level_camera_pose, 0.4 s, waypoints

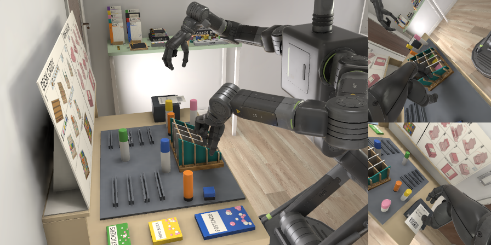R -36 436 1429, 0 100 0, -90 0 -44, 40, tips 15 19 124, 24 74 126, 6 74 125, -10 40 66, -22 39 60. L 68 560 982, -17 98 -3, 15 0 -99, 45, tips 15 -17 124, 24 -77 125, 6 -77 125, -10 -40 66, -21 -39 60. Base. Camera 676, -1 44 90, 100 2 0
R491609607500600500410500456040t500500500i500500500m500500500r500500500l500500500 L517640496483598497515500401045t500500500i500500500m500500500r500500500l500500500 B500500500

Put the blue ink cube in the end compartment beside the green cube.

R491609607501600500410500456041l501499500 L516644469483599498508500400045t500501500i499500500l501500499
